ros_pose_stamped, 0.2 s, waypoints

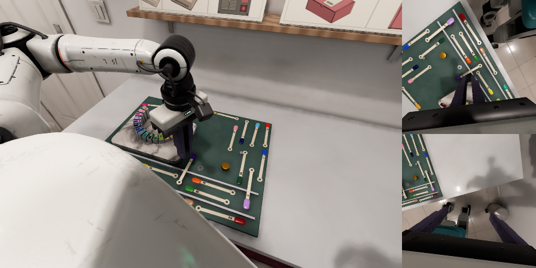R 326 -152 300, 0 0 -100, 0 -100 0, 128. L 322 301 113, 1 1 -100, -100 2 -1, 14. Base. Camera 128 55 504, 50 48 -72, 69 -73 0
right_pose: {position: {x: 0.3256, y: -0.1517, z: 0.3004}, orientation: {x: -1.000, y: 0.000, z: 0.000, w: 0.000}}
right_gripper: {position: 0.1280}
left_pose: {position: {x: 0.3223, y: 0.3007, z: 0.1135}, orientation: {x: -0.701, y: 0.713, z: 0.001, w: 0.005}}
left_gripper: {position: 0.0139}
base: {forward: 0.0000, left: 0.0000, turn_left: 0.000}

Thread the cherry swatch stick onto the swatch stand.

right_pose: {position: {x: 0.3257, y: -0.1518, z: 0.3009}, orientation: {x: -1.000, y: 0.000, z: 0.000, w: 0.000}}
left_pose: {position: {x: 0.3135, y: 0.2770, z: 0.1137}, orientation: {x: -0.515, y: 0.857, z: 0.000, w: 0.000}}
base: {forward: 0.0000, left: 0.0001, turn_left: 0.000}
